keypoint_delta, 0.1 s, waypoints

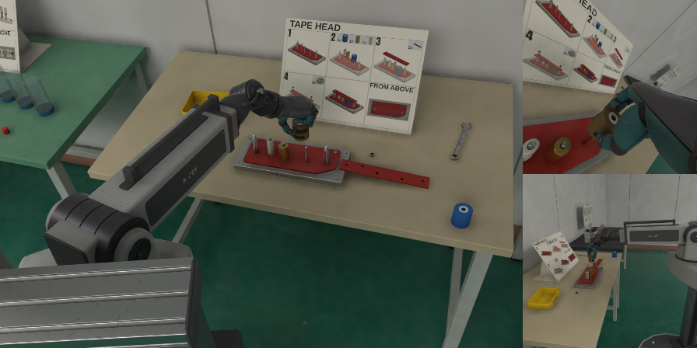R 18 908 1064, 17 98 9, 86 -19 46, 37, tips 15 19 122, 24 71 123, 6 72 123, -8 28 64, -17 30 57. Base. Camera 1058, -7 71 70, 100 10 0

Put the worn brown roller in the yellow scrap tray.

R404494581528496520490495520t503523493i498489498m500490497r500500498l500500501 B500500500
